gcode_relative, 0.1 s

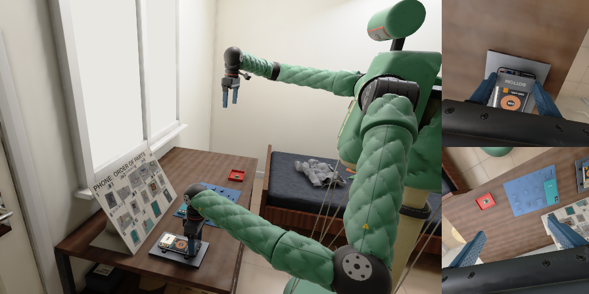R 681 82 504, 0 0 -100, 0 100 0, 110. L 601 533 54, 0 0 -100, -14 99 0, 64. Camera 262 1160 720, 36 -86 -36, -91 -41 6

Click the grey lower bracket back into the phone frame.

T2 G91 G1 X-0.1 Y0.3 Z-0.6 A0.0 B0.0 C0.0 S47.6
